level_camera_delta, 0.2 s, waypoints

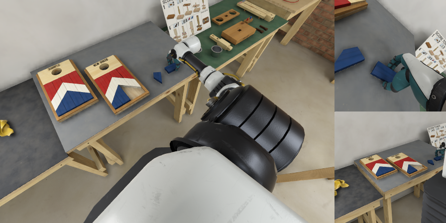R 40 647 683, 0 100 0, -55 0 84, 49, tips 15 16 125, 24 80 125, 6 80 125, -10 40 66, -21 39 59. Base. Head -48 60. Camera 667, 0 87 49, 100 0 0

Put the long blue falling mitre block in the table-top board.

R499500500500500500495t500504500i500495500m500495500r500500501l500500499 B500500500
